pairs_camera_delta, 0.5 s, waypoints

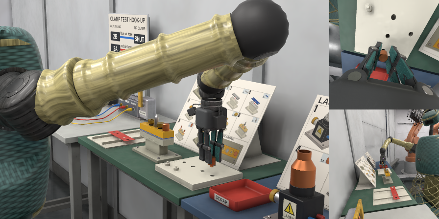R 137 138 1434, 0 98 22, 85 -11 51, 23. Camera 520, 0 -98 -21

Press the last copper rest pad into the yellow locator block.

position x=-79 y=-117 z=+101 rotation rx=-0.3 ry=+0.0 rz=+0.0 grip=-10
